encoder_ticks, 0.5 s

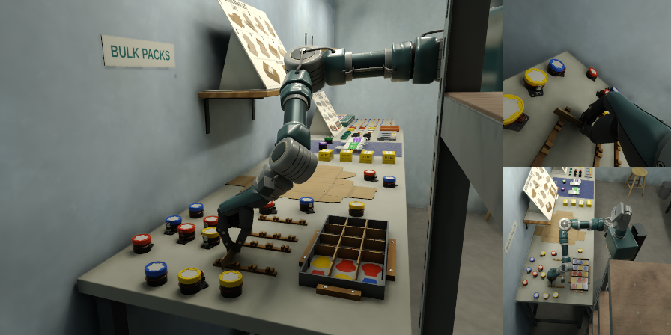R joints 90 13 -123 99 -139 74 -59, 550 28 27, 9 -2 -100, 97 -24 9, 0, tips 15 41 125, 24 53 126, 7 54 125, -10 40 64, -22 40 58. Torso joints 695. Base. Camera 427 739 367, 11 -97 -23, -99 -11 -3
3072,2197,651,3177,461,2886,1373,0,15,41,125,24,53,126,7,54,125,-10,40,64,-22,40,58,695,0,0,2048

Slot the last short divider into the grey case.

3101,2206,667,3202,490,2903,1363,0,21,82,100,18,31,114,5,34,113,-10,40,59,-21,40,55,696,0,0,2048
